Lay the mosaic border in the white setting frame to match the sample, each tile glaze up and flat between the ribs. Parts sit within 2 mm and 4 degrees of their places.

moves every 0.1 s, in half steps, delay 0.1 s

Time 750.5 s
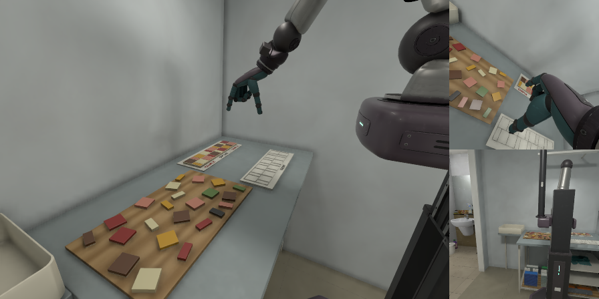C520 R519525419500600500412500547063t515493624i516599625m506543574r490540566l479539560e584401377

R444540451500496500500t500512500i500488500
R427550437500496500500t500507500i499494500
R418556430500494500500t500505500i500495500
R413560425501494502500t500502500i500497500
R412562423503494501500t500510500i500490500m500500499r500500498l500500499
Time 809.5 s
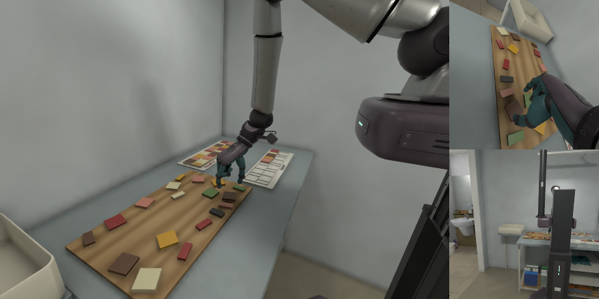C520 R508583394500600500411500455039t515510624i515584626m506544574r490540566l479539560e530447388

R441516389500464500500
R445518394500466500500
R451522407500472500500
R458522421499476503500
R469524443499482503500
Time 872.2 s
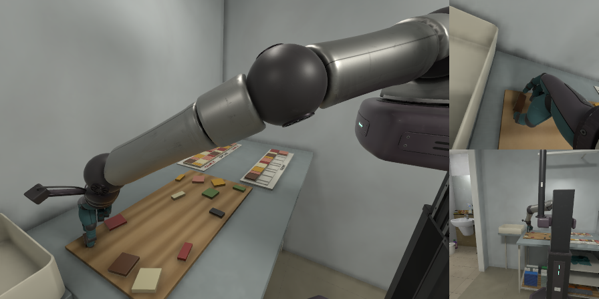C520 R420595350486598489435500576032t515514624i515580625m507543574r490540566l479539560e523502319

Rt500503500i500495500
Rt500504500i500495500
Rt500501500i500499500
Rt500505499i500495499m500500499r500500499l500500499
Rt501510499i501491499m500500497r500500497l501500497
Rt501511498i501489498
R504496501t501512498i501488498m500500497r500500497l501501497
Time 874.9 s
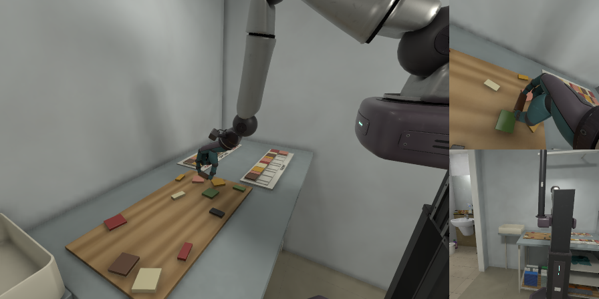C520 R489582414483598491424493565026t514518625i515574625m507544563r490542556l478542551e529447387

R602498593501494502500e568502598
R604500593501492502500e569504589
R604500593501492504500e574506585
R604500593501494504500
R603500591501494504500
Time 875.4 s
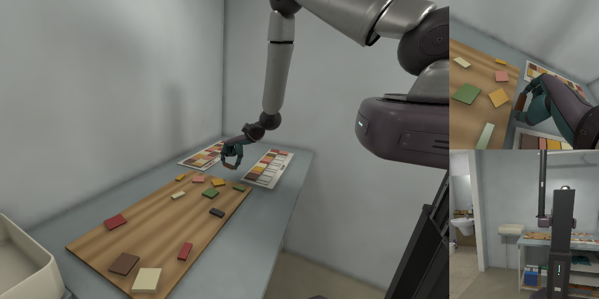C520 R512582435482598491421491561026t514518625i515574625m507544563r490542556l478542551e544447409

R603500591503494501500
R603502591503494501500
R601502591501492502500
R601504591501492502500
R604506593501494504500
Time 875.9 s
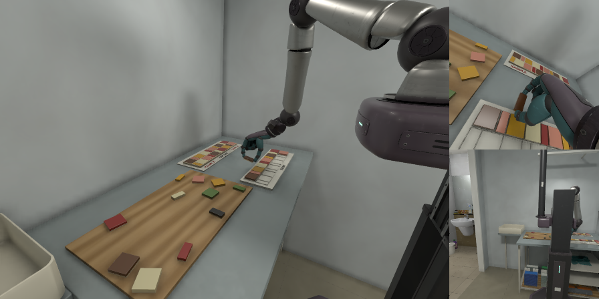C520 R534582456481598491418489556026t514518625i515574625m507544563r490542556l478542551e562450424

R603506591503494503500
R603508591501494504500
R600506589503494501500
R600508589503494501500
R600512589503494501500
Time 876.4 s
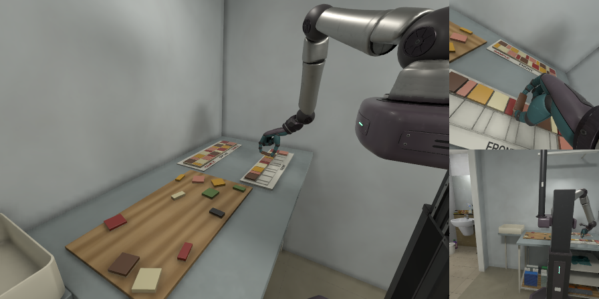C520 R557584477479597491416487552026t514518625i515574625m507544563r490542556l478542551e577458434

R600514587501494504500
R591516580501494504500
R579516569503494501500
R561518552503496501500
R544518538
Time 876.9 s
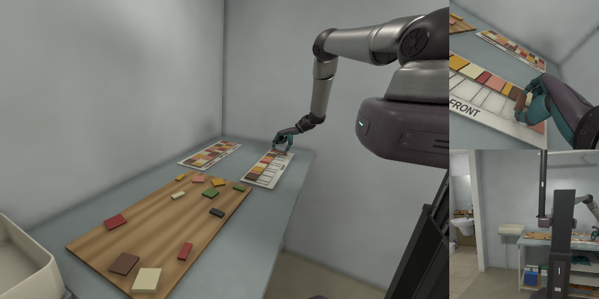C520 R577588496478597491413485547026t514518625i515574625m507544563r490542556l478542551e590473440

R528516522
R514512512
R506508504
hold
hold
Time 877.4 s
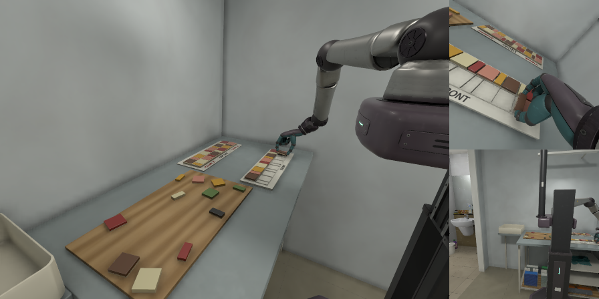C520 R582591500477597491413484547026t514518625i515574625m507544563r490542556l478542551e595481441

hold
hold
hold
R499498496
R498498494
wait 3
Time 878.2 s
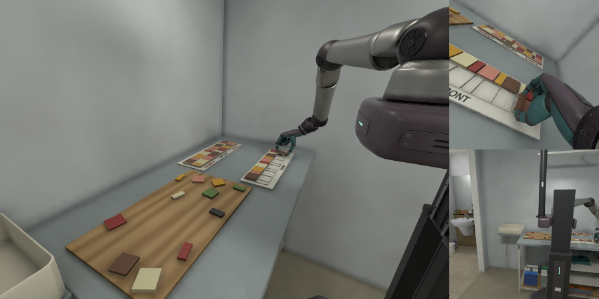C520 R582591500477597492413484547026t514518625i515574625m507544563r490542556l478542551e595481441

R501504497500498500500
R501510497
R501512496
R501508496
R501504497
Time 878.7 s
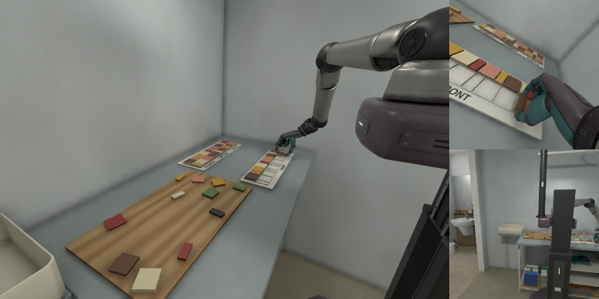C520 R582593500478597491413484546026t514518625i515574625m507544563r490542556l478542551e596482441

hold
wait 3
R501500497t501506499i501494499
R501502497t499500500i500499500
Rt500498500i500502500
Rt500496500i500504500
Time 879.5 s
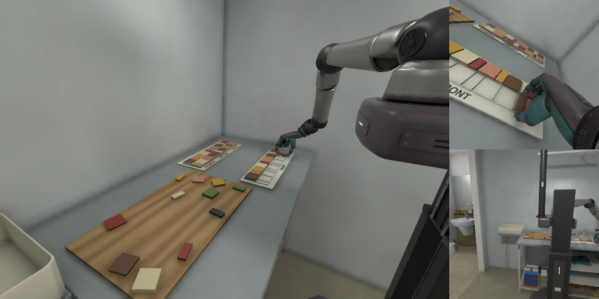C520 R582594500478597491413484546027t514517625i515575625m507544563r490542556l478542551e596483441

Rt501492500i500509500m500499503r500499502l500499501
R499494496t501492500i500509500m500499506r500497503l500499504
R499482496t501492500i500505500m500500507r500499506l500499503
R495468491m500500506l501499506
R476454476501506497500t500500499m500500505r500499503
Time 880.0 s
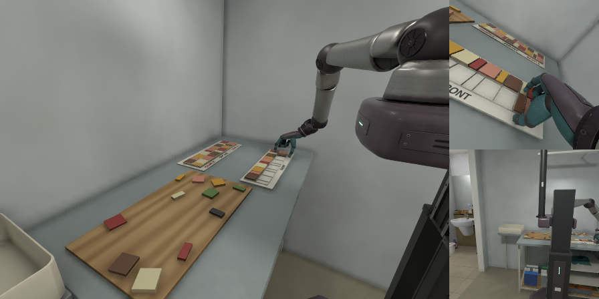C520 R582593500478597491413484547040t515509625i515584625m507543568r490540560l478540554e596483441

R451450453503514495500t500502500m500500504r500500502
R425452432502520493500r500500502l500500502
R412462417502522493500r500500502
R406472411502524493500t500501500r500500502
R405480409499524492500r500500502l500499501
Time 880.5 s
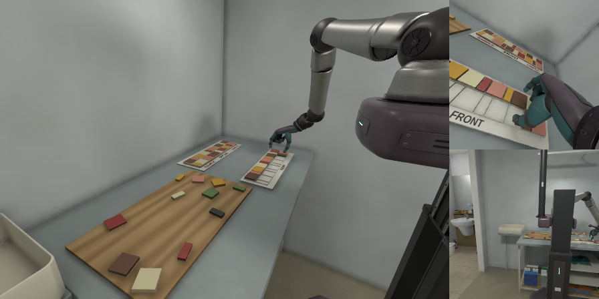C520 R570584490480598495418486555040t515509624i515584625m507544574r490540564l479540559e585464437

R403486408499524492500
R403490408499524492500
R402494406499524492500
R403496408499524492500
R403500408499524492500
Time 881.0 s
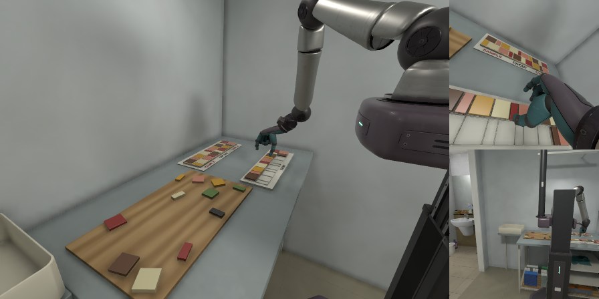C520 R548581470485599499429490570039t515510624i515584625m507544574r490540566l478539560e568450427

R405502409501524491500
R405504409499524492500
R403506409499524492500
R404508411499524492500e383508372
R404512411499524492500
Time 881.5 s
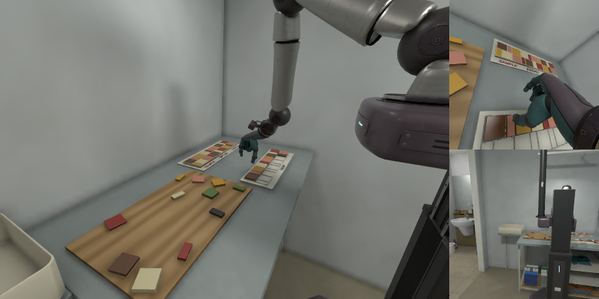C520 R527582449492600500443495582039t515510624i515584625m507544574r490540566l478539560e544446408

R405516413499524492500
R408520416499524492500
R417524426498522494500
R431526436498518494500
R452528455499512496500
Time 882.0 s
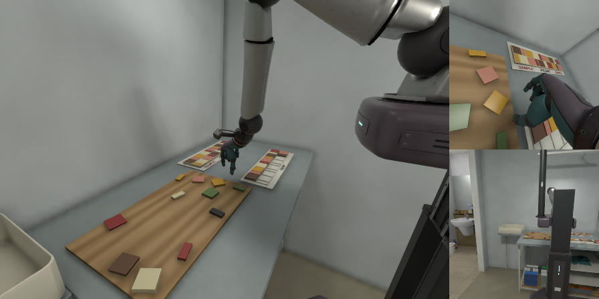C520 R506586430498600500459499591039t515510624i515584625m507544574r490540566l478539560e523452376

R469526470499508498500
R487522485
R496516495
R500510500
hold
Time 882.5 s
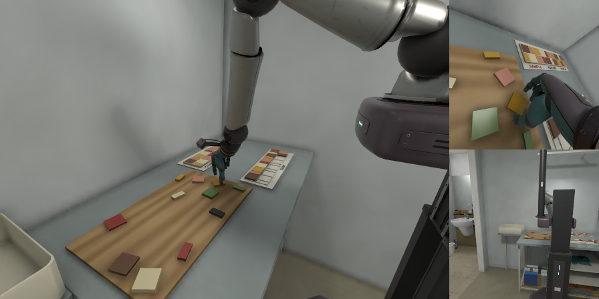C520 R499591423500600500464500593039t515510624i515584625m507544574r490540566l478539560e517460362

hold
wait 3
R503498503
R505498503
hold
hold
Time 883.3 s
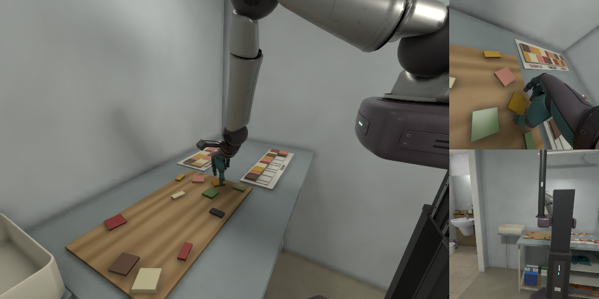C520 R499592424500600500464500593039t515510624i515584625m507544574r490540566l478539560e517461362

R503500501
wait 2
R503512501t500504500i500495500
R502524499
R502524499t500504500i500495500
R504514499t500504500i500495500
